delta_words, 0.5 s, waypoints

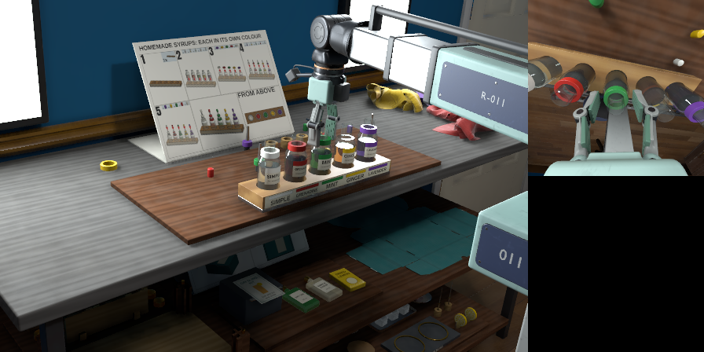R 152 459 1318, -1 100 0, 61 0 79, 54. Base. Camera 588, 2 39 92, 100 -5 0

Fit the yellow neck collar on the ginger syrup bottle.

R left 4 up 24 away 1 tipaway 0 open 1
